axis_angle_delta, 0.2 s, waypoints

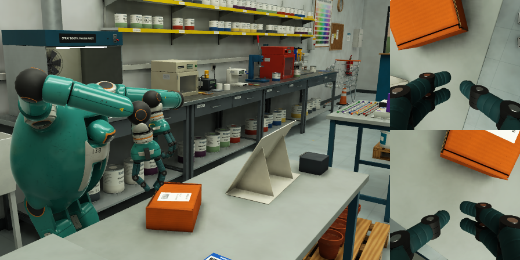R 499 -319 990, 12 8 -99, 84 52 15, 12, tips 0 -15 146, 12 14 147, -12 13 146. L 405 68 972, 29 -6 -96, -94 17 -29, 10, tips 0 14 146, 12 -13 146, -12 -13 146. Base. Camera 948 -1391 1438, -27 94 -23, 96 28 1

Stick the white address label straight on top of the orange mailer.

right position: 0.1 -0.9 0.3; rotation: -0.30 -0.05 0.95 1.4; gripper: 1.2; thumb: 0.0 0.0 -0.1; index: 0.0 0.0 0.0; middle: 0.0 0.0 0.0
left position: 0.0 0.0 0.0; gripper: 1.0; thumb: 0.0 0.0 0.0; index: 0.0 0.0 0.0; middle: 0.0 0.0 0.0
base: 0.0 0.0 0.0
